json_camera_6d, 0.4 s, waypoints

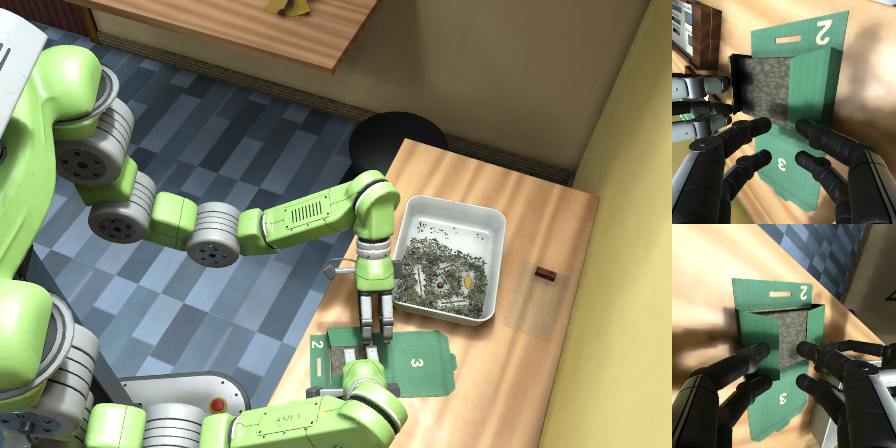R 41 258 1129, -3 0 100, -5 -100 0, 25, tips 18 -21 147, 18 20 147, -18 20 147, -18 -20 147. L 72 196 1194, 4 96 28, -4 -28 96, 22, tips 18 18 146, 18 -20 147, -18 -20 147, -18 20 147. Base. Camera 1907, 0 -60 -80
{"right": {"position": [0.041, 0.258, 1.129], "rotation": [-0.999, 0.046, -0.027, -0.046, -0.999, -0.004], "gripper": 0.025, "thumb": [0.018, -0.021, 0.147], "index": [0.018, 0.020, 0.147], "middle": [-0.018, 0.020, 0.147], "ring": [-0.018, -0.020, 0.147]}, "left": {"position": [0.072, 0.196, 1.194], "rotation": [-0.999, 0.046, -0.028, -0.040, -0.277, 0.960], "gripper": 0.022, "thumb": [0.018, 0.018, 0.146], "index": [0.018, -0.020, 0.147], "middle": [-0.018, -0.020, 0.147], "ring": [-0.018, 0.020, 0.147]}, "base": [0.000, 0.000, 0.000]}

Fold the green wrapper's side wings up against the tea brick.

{"right": {"position": [0.026, 0.242, 1.131], "rotation": [-0.999, 0.041, -0.030, -0.047, -0.974, 0.220], "gripper": 0.025, "thumb": [0.018, -0.020, 0.146], "index": [0.018, 0.020, 0.147], "middle": [-0.018, 0.020, 0.147], "ring": [-0.018, -0.021, 0.147]}, "left": {"position": [0.071, 0.197, 1.195], "rotation": [-0.999, 0.046, -0.027, -0.039, -0.277, 0.960], "gripper": 0.027, "thumb": [0.018, 0.023, 0.147], "index": [0.018, -0.020, 0.147], "middle": [-0.018, -0.020, 0.147], "ring": [-0.018, 0.020, 0.147]}, "base": [0.000, 0.000, 0.000]}
